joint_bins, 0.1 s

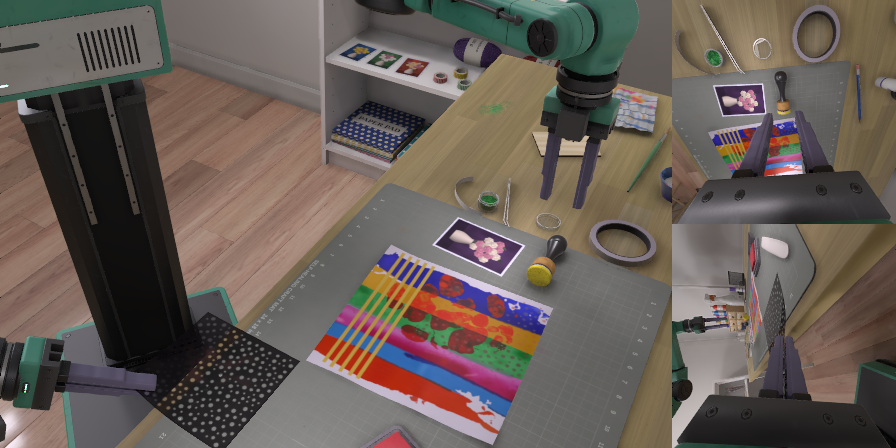R joints 23 46 -67 82 -36 35 -24, 424 -10 16, 21 90 -38, -9 -37 -92, 2. L joints 28 74 -18 75 75 -91 -64, 422 561 134, 10 -2 -100, 81 58 7, 32. Torso joints 715. Camera 957 21 679, -71 29 -65, 38 93 0

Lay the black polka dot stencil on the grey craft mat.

129 134 130 138 128 127 133 0 128 128 128 128 128 128 128 102 128
